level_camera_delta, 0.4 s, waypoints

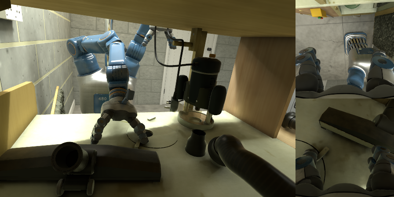R -51 255 420, 19 62 -76, -90 -20 -38, 115, tips 0 -71 115, 15 67 117, -15 67 117. L 55 4 852, 0 100 0, -96 0 -27, 115, tips 0 72 116, 15 -71 117, -15 -71 117. Camera 306, 3 31 95, 100 -9 0

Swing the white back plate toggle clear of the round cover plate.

R473510503501499504488t500507503i500500500m500500500 L499500499
